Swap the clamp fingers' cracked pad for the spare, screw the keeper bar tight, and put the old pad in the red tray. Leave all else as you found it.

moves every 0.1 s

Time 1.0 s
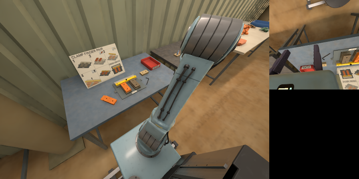C549 R574623362501600501416501445072e542526304

hold
B500496500
B500486500
B500472500
B500459500
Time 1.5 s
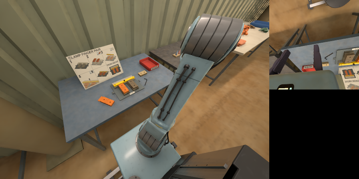C549 R575623362501600501416501445072e540526303

B500450500
B500444500
B500442500
B501443500
B501448500
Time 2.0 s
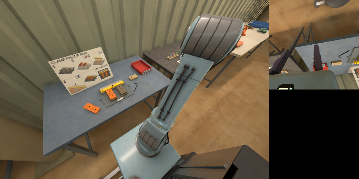C549 R574623362501600501416501445072e539526302

B500456500
B500467500
B500480500
hold
hold
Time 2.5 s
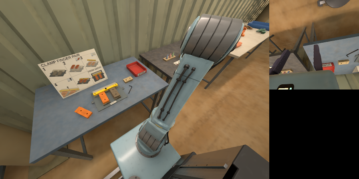C549 R574623362501600501416501445072e542526304

hold
hold
hold
R477501502500514500460
R454502505500529500460
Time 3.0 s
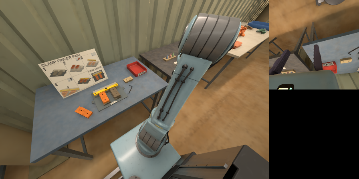C549 R568623363500600501410501457068e540526304

R445502505499534500460
R448502505499534500460
R449502505500533500500
R448502505500533499500
R448502505499533500500
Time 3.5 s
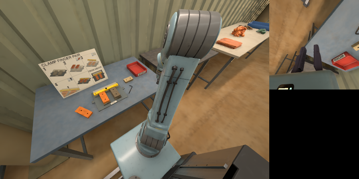C549 R539624366501600500402501519022e528524303

R448502506500533500500
R449503505500533500500
R448503505500534500500
R448502506500534500500
R448502505500533500500
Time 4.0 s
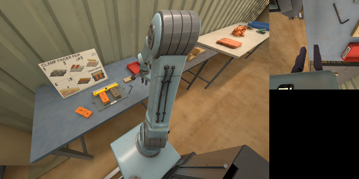C549 R511626368501600500432501573022e519524305

R448503505500533500500
R447503506500534500500e484505512
R446503506500535500500e483506513
R447502506500535500500
R446502506501534500500
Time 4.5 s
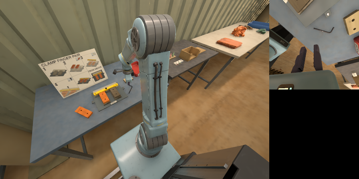C549 R482627371501600499489501599022e509527312

R446503506501534500500
R446505505501535501500
R447507506501535500500
R447510506500535500500
R448515506500535500500
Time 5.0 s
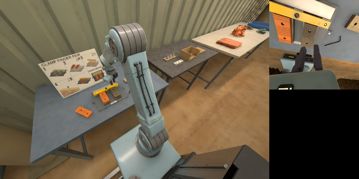C549 R452631374500600499552500585022e492533318

R453517505501533500500
R457517505501530500500
R470512504501522500500
R487506502
hold
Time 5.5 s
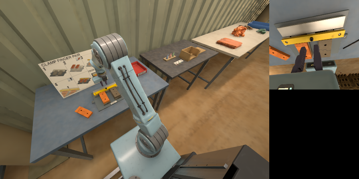C549 R436637375501600500580500560022e476541321

hold
hold
R501514500e492504501
R502527500e483510501
R500529499500501500500e481512500
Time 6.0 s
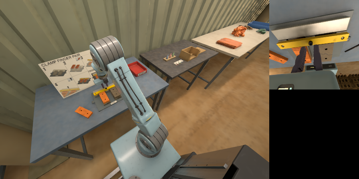C549 R437644375500600500580500560022e473543322

R499520498e485509499
R499510499e491504499
R500504500e497501499
Re500500499
hold
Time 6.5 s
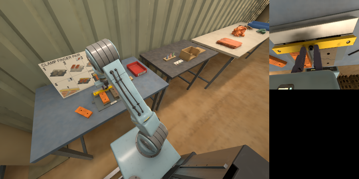C549 R436648375500600500580500559022e469546321

R500500500500500500478
hold
R500500500
hold
hold
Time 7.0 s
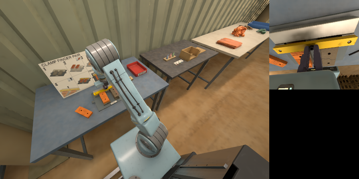C549 R436648375500600500580500560012e469546321

hold
R502500502500496500500
R500499502500476500500
R499499502500455500500
R498499502500445500500
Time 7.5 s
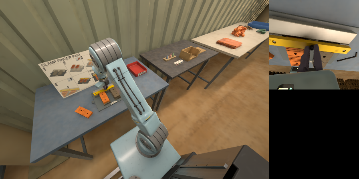C549 R435648375500600500546500589012e471546323

R498499501500443500500
R497499501500444501500
R497499500499444501500
R497499499499443500500e516502515
R498499499500444500500
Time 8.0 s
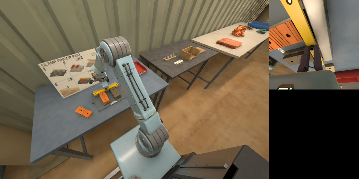C549 R434648375500600500445500583012e478546330

R498499498500443500500
R498499498500444500500
R499499497499444500500
R499499497499443501500
R500499497500444501500
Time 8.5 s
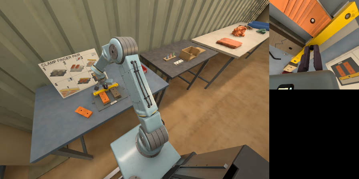C549 R433648374500600500400500492012e485548337

R500499497500444501500e515504512
R501499497500444500500
R502499497500444501500
R502499498500445501500
R502499498500444501500
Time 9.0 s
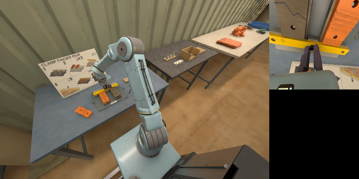C549 R434648373500600500458500409012e493550342

R502499499500445501500e515506513
R502499499500446501500
R502499500500446501500
R502499500500446501500
R502499501500447501500
